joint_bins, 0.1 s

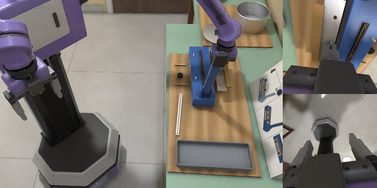R joints 170 25 32 117 -5 -82 65, 396 -152 371, 0 0 -100, 0 -100 0, 94. L joints 123 38 -7 74 -6 -52 -54, 504 531 81, -1 0 -100, -72 -70 1, 3. Torso joints 758. Base. Camera 916 -249 957, -48 41 -78, 67 74 -3

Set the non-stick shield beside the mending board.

128 128 128 128 128 128 128 255 117 124 134 119 131 127 130 1 128 128 128 128
